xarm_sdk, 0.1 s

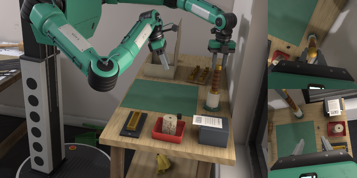R 546 -7 237, 41 8 -91, 20 -98 0, 61. L 754 134 216, 0 1 -100, 91 41 0, 33. Base. Camera 867 -1295 716, -31 85 -42, 93 36 4
right.set_servo_cartesian([546.0, -7.4, 237.0, -179.9, -24.4, 11.4])
right.set_gripper_position(473)
left.set_servo_cartesian([753.5, 134.0, 216.1, 179.9, -0.4, 114.4])
left.set_gripper_position(253)
base.move(0.0, 0.0, 0.0)

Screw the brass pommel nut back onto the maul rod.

right.set_servo_cartesian([545.9, -7.6, 236.7, -180.0, -24.4, 11.5])
left.set_servo_cartesian([753.5, 134.2, 215.9, 180.3, 0.0, 85.9])
left.set_gripper_position(185)
base.move(0.0, -0.1, 0.0)
